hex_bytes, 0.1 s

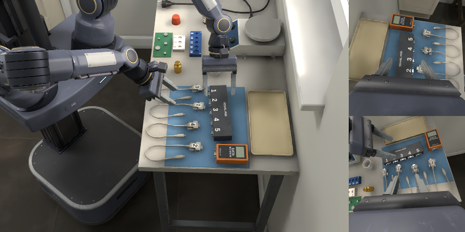R -43 1047 850, 61 79 4, -13 15 -98, 44. L 113 1092 897, 1 82 -58, -100 0 -1, 79. Base. Camera 1189, -3 81 59, 100 3 0

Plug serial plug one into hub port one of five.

82B74F8EF7A08297E89A3800800800800800800482800800800
